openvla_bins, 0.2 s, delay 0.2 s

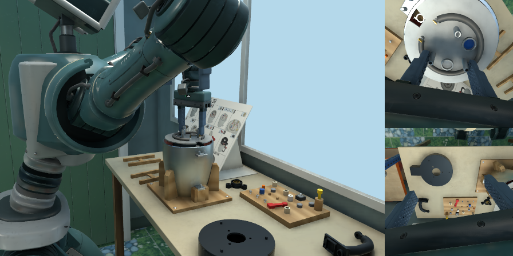R -17 -95 644, 1 97 24, -64 -17 75, 110. L -3 4 1001, -3 98 21, -84 -13 53, 62. Base. Camera 1207, 1 -98 -21

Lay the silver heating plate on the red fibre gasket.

128 128 128 128 128 128 255 128 131 129 128 128 128 133 128 128 128
